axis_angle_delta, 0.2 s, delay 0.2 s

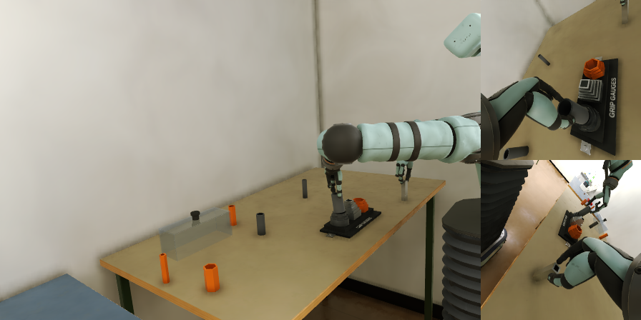R 412 -242 81, 0 0 -100, 23 97 0, 12, tips 13 22 104, 13 57 105, 5 37 62. L 502 132 122, -14 0 -99, -75 65 10, 19, tips 13 -17 104, 12 -61 105, 5 -38 53. Base. Camera -72 1208 507, 66 -72 -20, -75 -66 -8

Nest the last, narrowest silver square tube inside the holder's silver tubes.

right position: 0.0 0.0 0.0; gripper: 0.9; thumb: 0.0 -0.1 0.0; index: 0.0 0.1 0.0; middle: 0.0 0.0 0.1
left position: -0.7 0.1 -0.5; rotation: -0.05 -1.00 0.01 8.0; gripper: 0.4; thumb: 0.1 -0.9 -0.2; index: 0.1 1.1 -0.2; middle: 0.0 0.0 0.0
